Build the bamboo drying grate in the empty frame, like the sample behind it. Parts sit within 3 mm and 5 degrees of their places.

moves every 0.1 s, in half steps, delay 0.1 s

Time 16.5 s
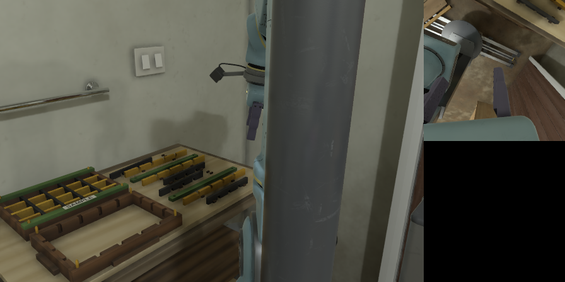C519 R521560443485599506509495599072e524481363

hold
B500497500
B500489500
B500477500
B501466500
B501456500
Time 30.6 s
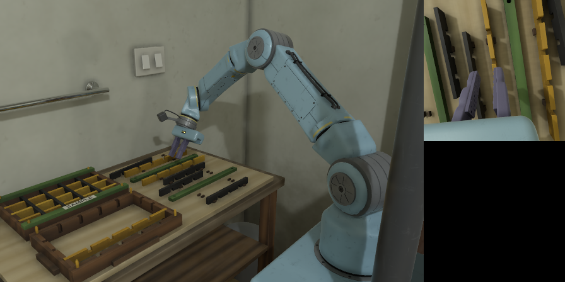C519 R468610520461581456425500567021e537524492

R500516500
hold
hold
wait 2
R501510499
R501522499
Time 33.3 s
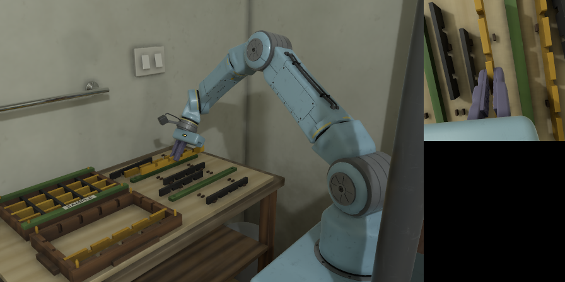C519 R469611520461581456426501567006e536524492

R469474416
R466490407e492464460
R464500402
R466500402
R465500403
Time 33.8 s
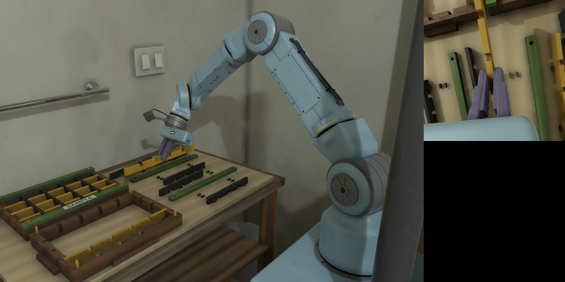C519 R461603497461581456426501567006e534514480

R465500403
R466500405
R465498403501500501500
R465500403
R465500403
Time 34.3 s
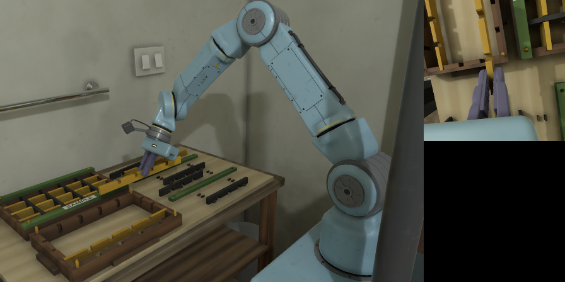C519 R453603473461581456426501567006e529508469

R466500402
R466500405
R465500406
R468504412
R476520429
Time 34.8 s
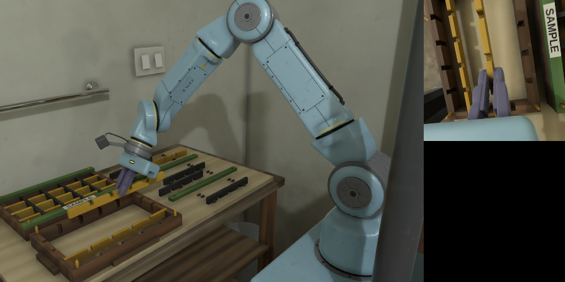C519 R442603444461581456426500567006e521506457

R484536454e474522505
R490538479e480524517
R497528494
R501514499
hold
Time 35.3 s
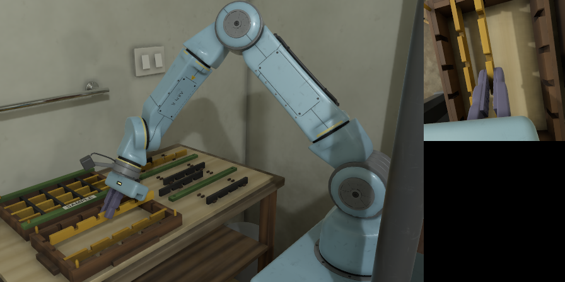C519 R438610433461581456426500567006e515510456

hold
hold
R501502501
R501504501501500499500
R501506501
R500508500503500497500
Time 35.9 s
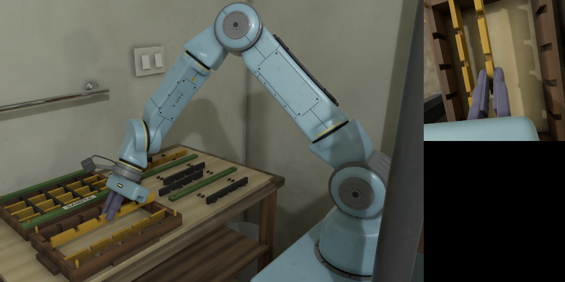C519 R439611433461581457426500567006e515510456

R500508500
R499506496
R497506497
R499508499
R500510500
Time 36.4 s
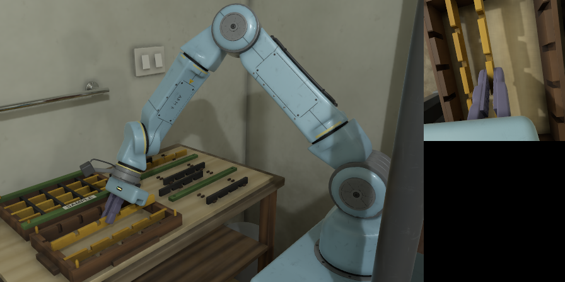C519 R439613433462582458426500567006e514511455

R501510501499500501500
R501510501497500503500
R501508501497500503500
R500508500
R500510500
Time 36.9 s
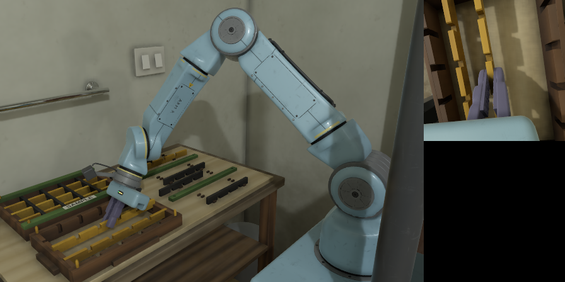C519 R439616433461581457426500567006e513513459

R500510500
R500508500
R500506500
hold
hold
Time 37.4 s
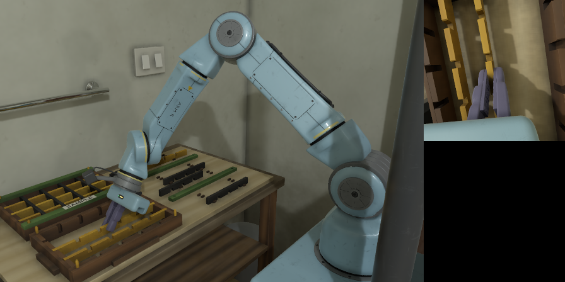C519 R439618433461581456426500567006e512515460

R500502500500500500510
R500502500500500500507
hold
hold
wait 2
R499480501
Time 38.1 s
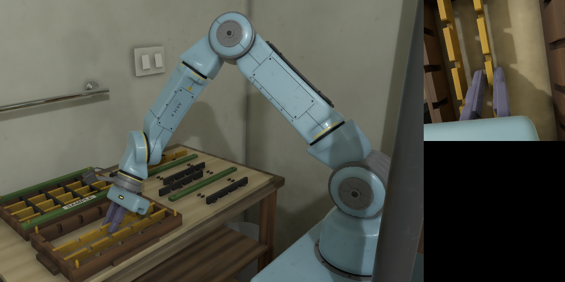C519 R439618433460581456426500567014e512515460

R497458506500500500507
R501438518
R504434535
R509454567
R514482592
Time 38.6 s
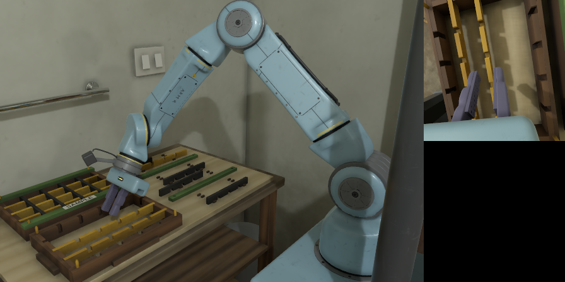C519 R439608436460581456426500567021e517508456

R515498608499500501500
R516500609
R517500606
R515502605
R515500605
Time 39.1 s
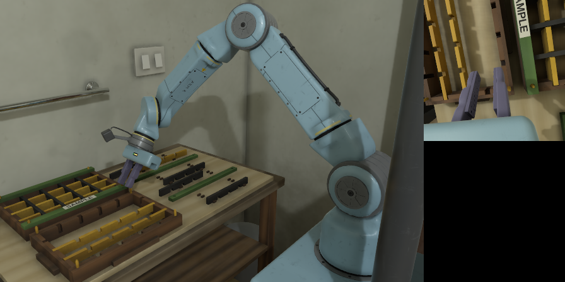C519 R443604464460580456426500567021e522511467

R517500606499500501500
R515500608
R515502608
R515502608
R517500604
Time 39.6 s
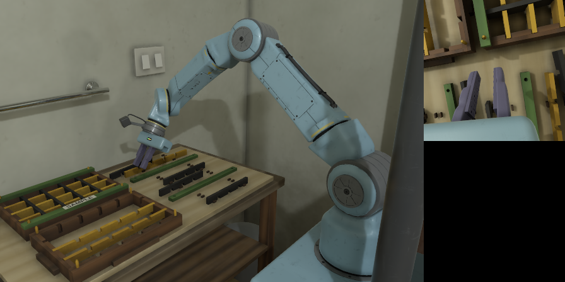C519 R446604491460580455426500567021e525519479

R517500606
R515500608
R515502605499500501500
R515508599
R513524579
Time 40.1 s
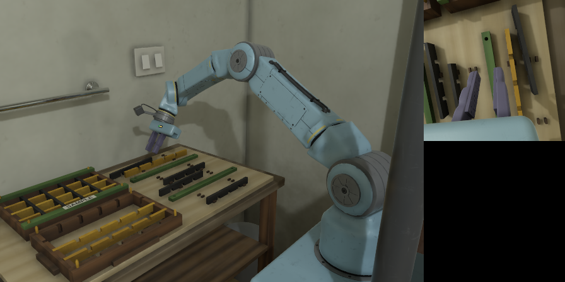C519 R451604523460580455425500567021e525534492

R506536555
R502538528
R501530510
R500516500
hold
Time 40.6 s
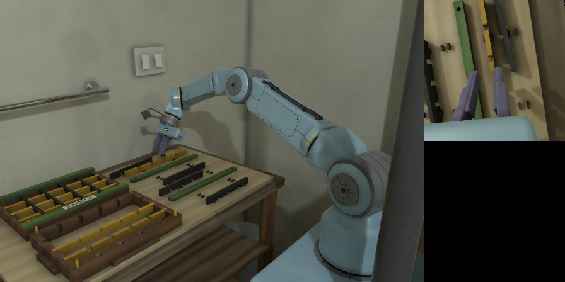C519 R452612536460579454425500567021e524549499

hold
hold
R500510500500502500500
R500522500
R500530500
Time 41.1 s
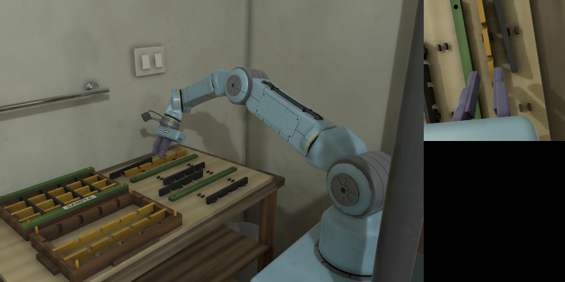C519 R452614535459579455426500567021e524549499

R500530500
R501524499
R503518497
hold
hold
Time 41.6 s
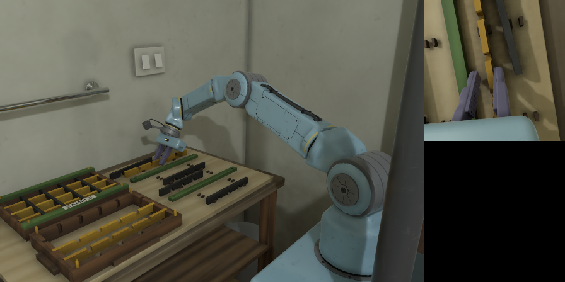C519 R453621535459579455426500567021e523552500

hold
R500500500500500500479
hold
hold
hold
hold
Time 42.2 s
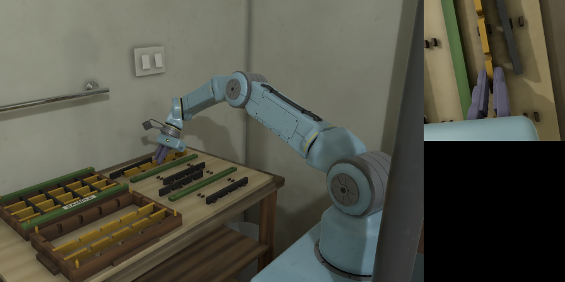C519 R453620535459579455426500567007e523552500

hold
hold
hold
R500484500
R500464500
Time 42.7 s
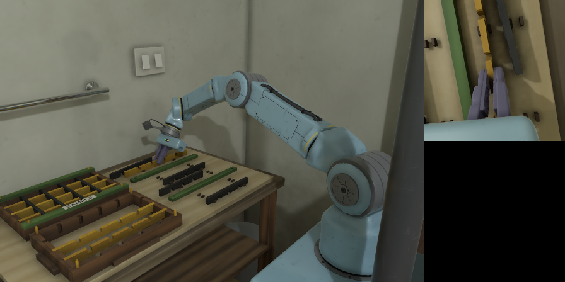C519 R453620535459579455426500567006e523552500

R499438496e510468493
R496426487
R491434459
R481452429
R476476409
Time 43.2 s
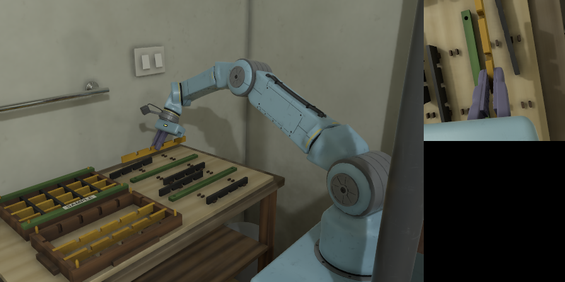C519 R452606531459579455426500568006e525541496

R475492399
R474500395
R475500396
R476500398
R475500396
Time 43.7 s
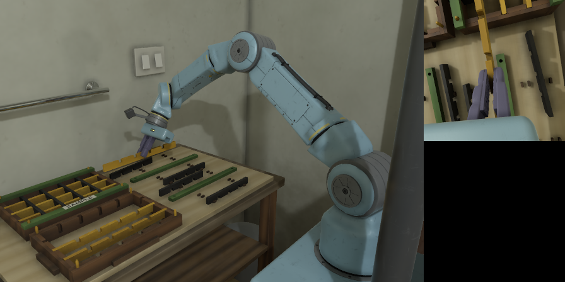C519 R445603504459579455426500567006e524524484

R474500398
R475500399
R474498395
R475498396
R475500396e487482463
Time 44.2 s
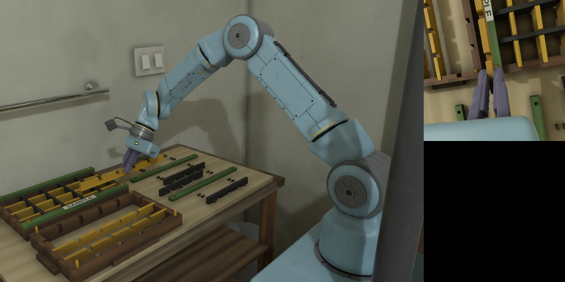C519 R439603476459579455426500568006e521515471

R476500398e485486464
R475500399
R475504402
R482520423
R488536447
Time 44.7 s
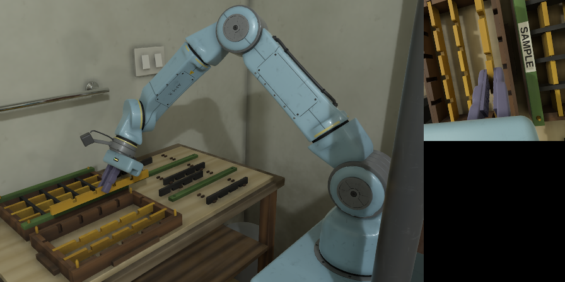C519 R432603448459579455426500567006e516511460

R493536476
R499528490
R500516500
hold
hold
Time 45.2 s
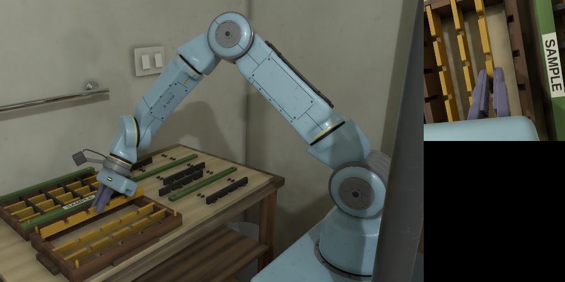C519 R431611441459579455426500567006e512515459

hold
R500500500
R501504501501500499500
R501506501503500497500
R500508500503500497500
R500508497
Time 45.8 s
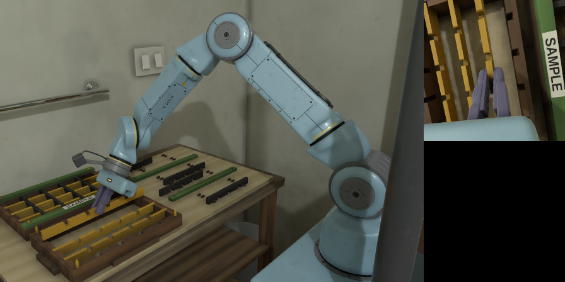C519 R431612441460580456426500567006e511515459

R499506499
R499506499
R499508499
R500510500
R501510501499500501500
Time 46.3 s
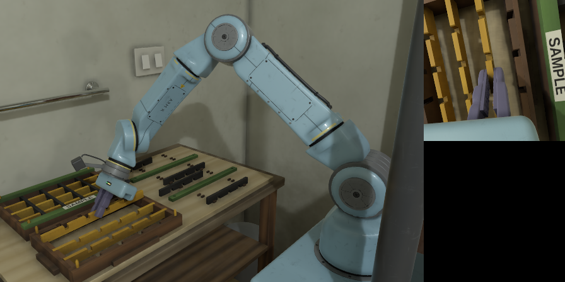C519 R430614440460581456426500567006e510516458

R501510501497500503500
R500510500497500503500
R500508500
R500508500
R500510500
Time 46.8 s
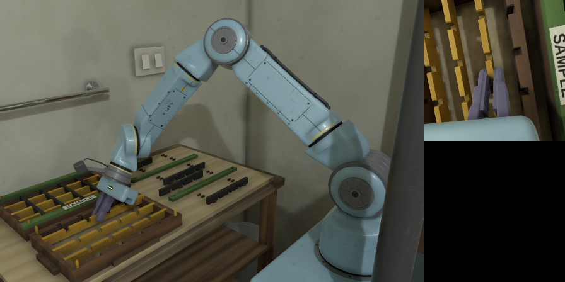C519 R431616441459579455426500567006e510518461

R500510500
R500506500
hold
hold
R500502500500500500510
R500502500500500500507
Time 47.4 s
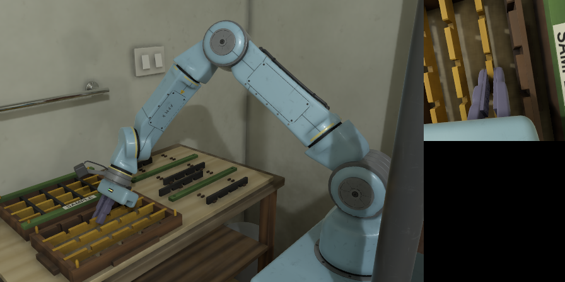C519 R431618441459579455426500567006e509519462

hold
hold
hold
hold
R499480501
R499458504501498501500
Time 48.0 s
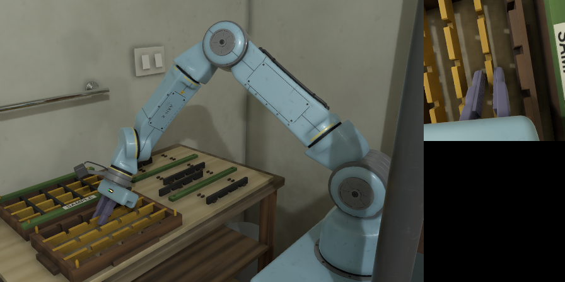C519 R431618441459579455426500567014e509519462

R503448506513490507500
R510448510528480515507
R525458515538470516500
R538472522542466518500
R543488528544464516500
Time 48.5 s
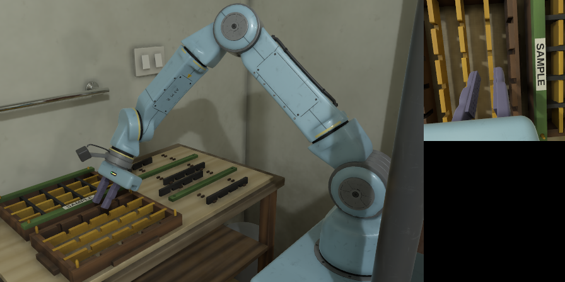C519 R432607442457582462420485558020e516510456

R546498528544464514500
R549502528545462509500
R549502528544462508500
R549500528542460504500
R550502529542460501500
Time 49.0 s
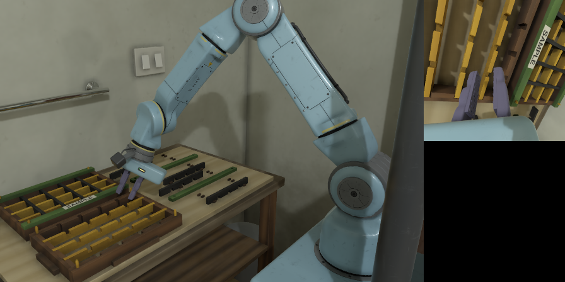C519 R445605451456588483410457510021e525501453

R552502528541458499500
R552502528541458496500
R553500529540458492500
R550500526537458489500
R552502528537456487500
